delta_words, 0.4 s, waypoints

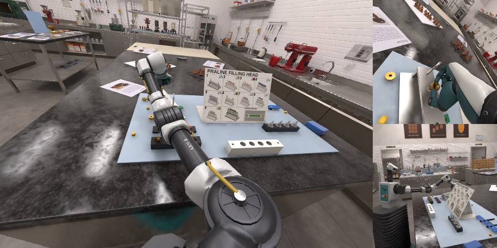R -118 332 746, 1 100 8, 12 -8 99, 11, tips 16 27 106, 18 61 108, 6 45 62, -10 43 56, -22 41 51. Base. Head -58 34. Camera 444, 7 62 78, 99 -11 0

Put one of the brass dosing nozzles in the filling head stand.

R down 23 near 1 close 11t500502498i501493496m500500500r500500500l501499500 B500500500
